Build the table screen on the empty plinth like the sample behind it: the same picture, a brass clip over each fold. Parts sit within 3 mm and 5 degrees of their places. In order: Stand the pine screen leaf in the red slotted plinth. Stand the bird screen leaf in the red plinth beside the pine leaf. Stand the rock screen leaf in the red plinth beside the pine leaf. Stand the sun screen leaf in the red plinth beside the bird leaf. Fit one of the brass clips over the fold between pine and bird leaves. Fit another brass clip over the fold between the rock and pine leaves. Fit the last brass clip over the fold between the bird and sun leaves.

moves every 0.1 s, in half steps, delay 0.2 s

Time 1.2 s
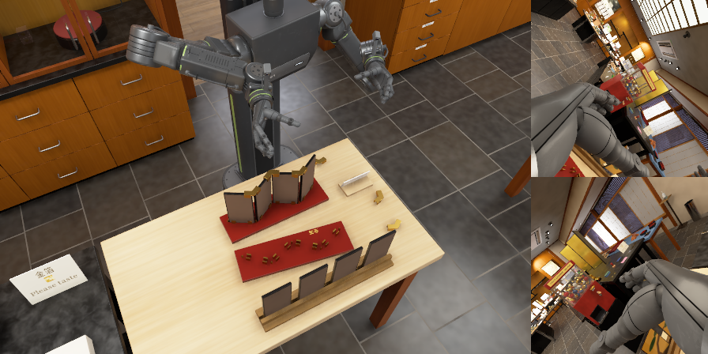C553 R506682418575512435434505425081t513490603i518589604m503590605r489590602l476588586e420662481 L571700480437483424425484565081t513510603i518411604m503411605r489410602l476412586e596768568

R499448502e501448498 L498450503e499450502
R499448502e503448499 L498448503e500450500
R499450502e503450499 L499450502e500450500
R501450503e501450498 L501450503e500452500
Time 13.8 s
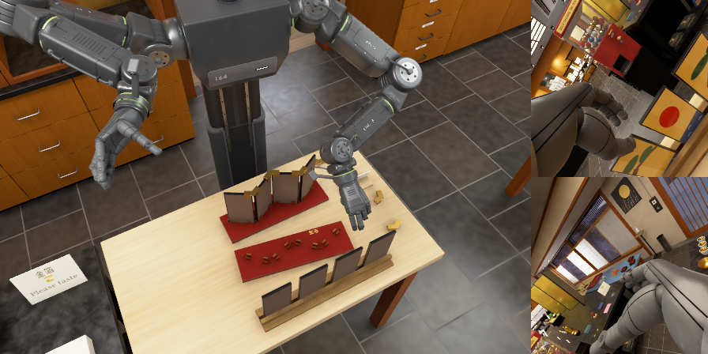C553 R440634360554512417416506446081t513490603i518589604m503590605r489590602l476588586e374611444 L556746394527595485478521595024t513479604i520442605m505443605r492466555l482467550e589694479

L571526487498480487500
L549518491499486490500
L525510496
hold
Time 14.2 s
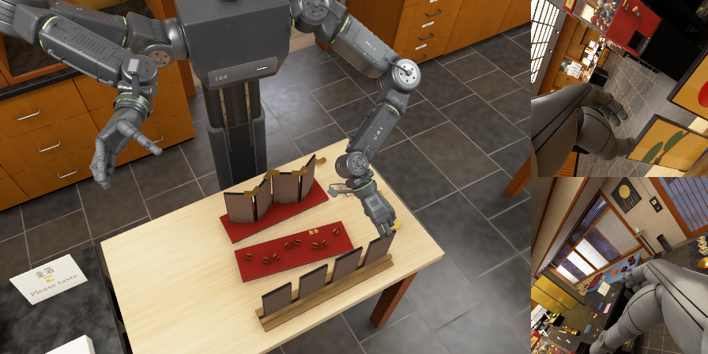C553 R440634360554512417416506446081t513490603i518589604m503590605r489590602l476588586e374611444 L573752391536593490466524591024t513479604i520442605m505443605r492466555l482467550e588695480

hold
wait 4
L497500501
hold
hold
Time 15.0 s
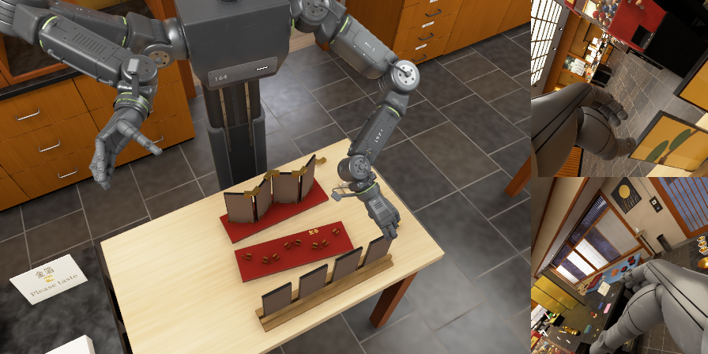C553 R440634360554512417416506446081t513490603i518589604m503590605r489590602l476588586e374611444 L575753391538592490464524590024t513479604i520442605m505443605r492466555l482467550e588696479

hold
L501508503
L500520504
L500536504e491510495
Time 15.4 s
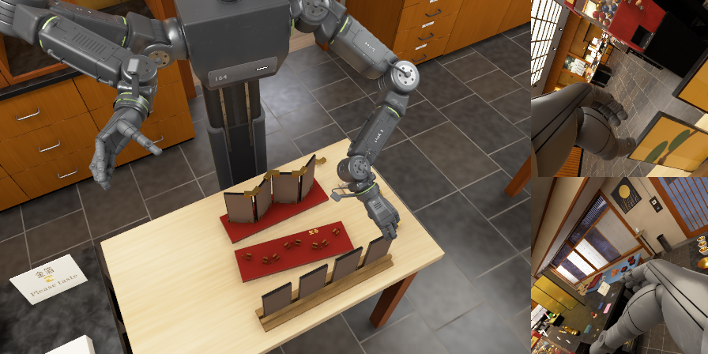C553 R440634360554512417416506446081t513490603i518589604m503590605r489590602l476588586e374611444 L575753390538592490464524590024t513479604i520442605m505443605r492466555l482467550e587696479

L500544504e488514493
L499542502e487514495
L499534502
hold
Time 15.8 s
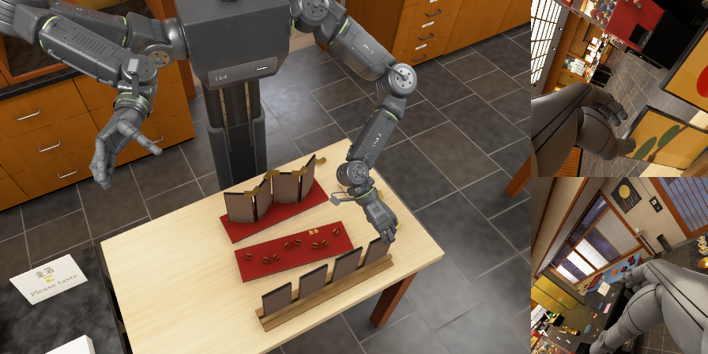C553 R440634360554512417416506446081t513490603i518589604m503590605r489590602l476588586e374611444 L575759391538592490464524590024t513479604i520442605m505443605r492466555l482467550e586698479

hold
L501500503
L501500503
hold
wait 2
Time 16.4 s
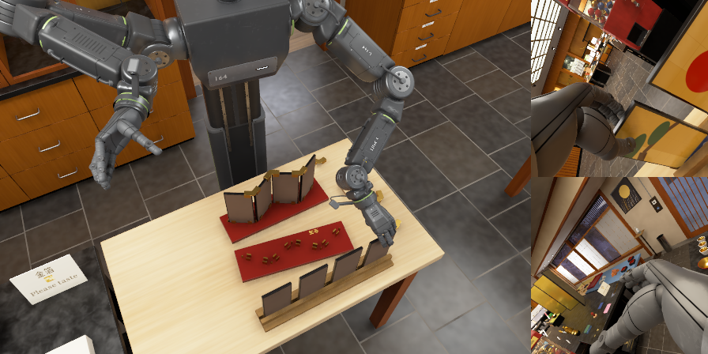C553 R440634360554512417416505446081t513490603i518589604m503590605r489590602l476588586e374611444 L575763391538592490465524590024t513479604i520442605m505443605r492466555l482467550e585699478

Lt500499500i500501500
L501500503499500502500t500496500i500502500m500502500r500500499
Lt500499500r500501500
Lt500496500i500505500m500504500r500500501
Lt500497500m500504500r500500501
Li500505500m500504500
Lt500497500i500505500m500504500
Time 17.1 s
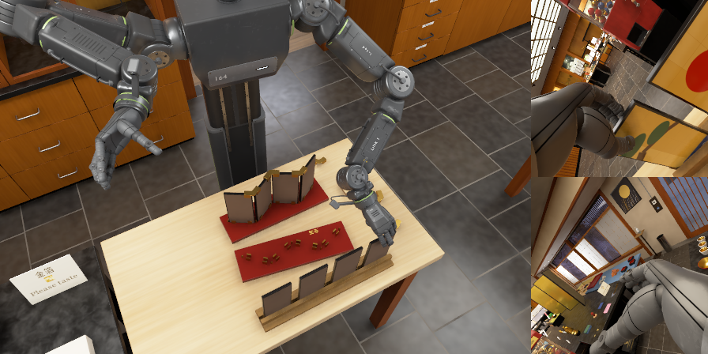C553 R440634360554512417416506446081t513490603i518589604m503590605r489590602l476588586e374611444 L575763391538592490464524590020t513477604i520444605m505445605r492467555l482467550e585700478

Lt500497500i500505500m500504500
Lt500497500i500505500m500504500
Lt500497500i500505500m500504500
Lt500497500i500505500m500504500
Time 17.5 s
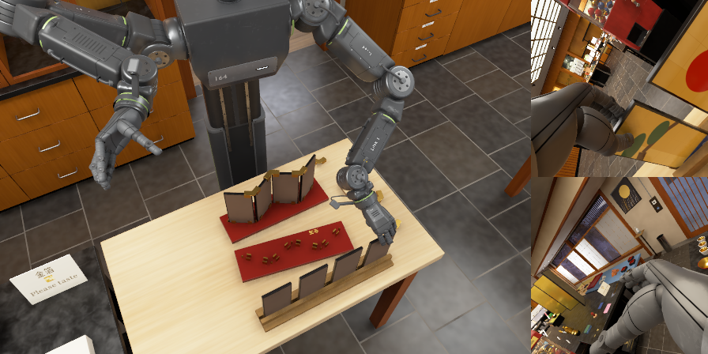C553 R440634360554512417416506446081t513490603i518589604m503590605r489590602l476588586e374611444 L575763391538592490464524590010t513473604i520451605m505450605r492466556l482467550e585700478

Lt500501500i500501499m500505500
Lt500499500i500502499m500501500
Lt500494499i499504499m500501499r500500499
Lt501489497i499505499m500502498r500500497l500500498
